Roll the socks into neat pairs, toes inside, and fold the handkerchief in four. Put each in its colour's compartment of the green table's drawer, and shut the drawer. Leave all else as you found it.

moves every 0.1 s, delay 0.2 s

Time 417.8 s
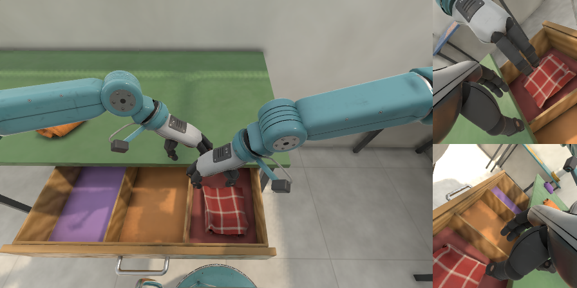C554 R500605302496600500400496500062t515509624i521586625m504586625e594537300 L480606319496600500400496499061t515491625i521415625m504415625e396550289 E500554

R506491536500500503500i500511499 L448491518499499504500t500512498e482490484
R506491536500500503500i500506499 L448491518499499504500i500492499e484489485
R506491536501500503500 L448491519500498504500e487490487
R507492536501500503500 L449492519500498504500e490493490
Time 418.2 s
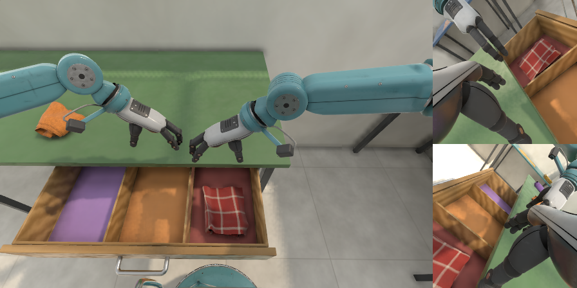C554 R502602317491600499400491500096t515489623i522605624m504605625e596538299 L458602326491600499400491498096t515511623i521397625m504395626e387546282 E500554

R506492536500500504500 L449491519500499504500e492494491
R506492536500500504500 L449491518500499504500e494494493
R506491536501500503500 L448491518500499504500e496494496
R506492536501500503500 L449492518500499504500e498495498
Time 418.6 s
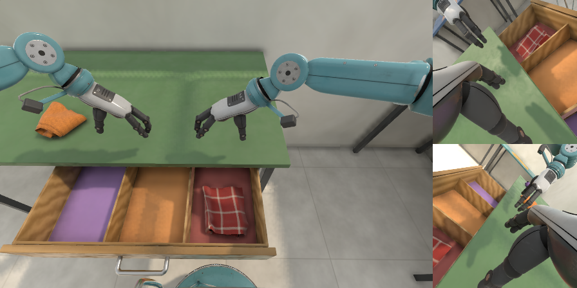C554 R504598332485599499401485501096t515488623i522606624m504606625e596542299 L435598334486599499401486496096t515512623i521396625m504394625e382543277 E500554

R506492535500500503500 L451492518500499504500e501495502
R505493530500500503500 L457492516500499503500e503496505
R504494524 L466494513500499503500e504496505
R502497514 L481497507
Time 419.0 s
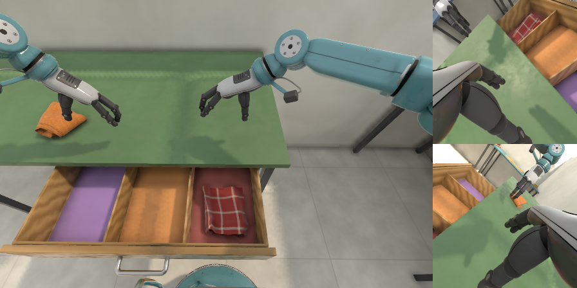C554 R507594347481598499402481500096t515488623i522606624m504606625e591545301 L414595341481598499402481494096t515512623i521396625m504394625e381541276 E500554

L493499502
R500500500
hold
R500500500500500501500
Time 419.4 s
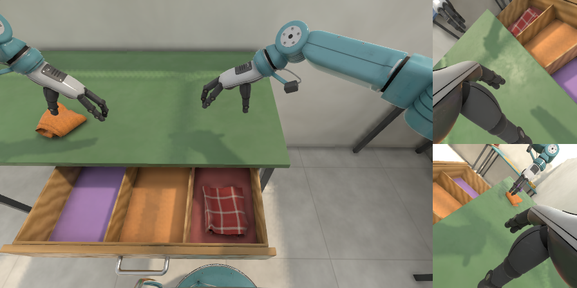C554 R507593352480598500402480500096t515488623i522606624m504606625e587545302 L407593344479598499402479493096t515512623i521396625m504394625e382540277 E500554

hold
hold
hold
B500501500
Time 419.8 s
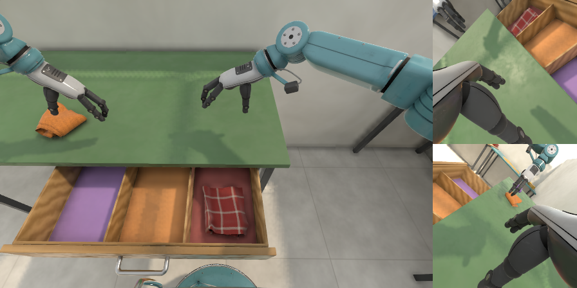C554 R507593352479598500402479500096t515488623i522606624m504606625e587545302 L407593344479598499402479493096t515512623i521396625m504394625e382540277 E500554

B500505500
R500500500 B500512499
B500520498
B500528497
B500534497
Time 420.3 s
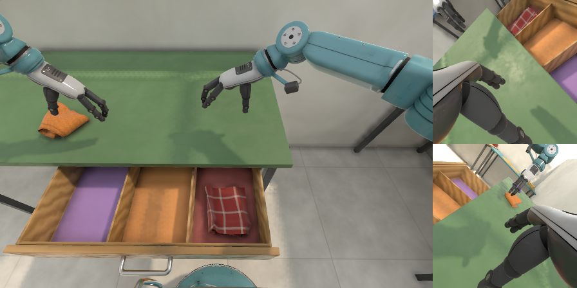C554 R507593352479598500402479500096t515488623i522606624m504606625e588546302 L407593344479598499402479493096t515512623i521396625m504394625e383540277 E500554

B500541496
B500547496
B499552495
B499557495
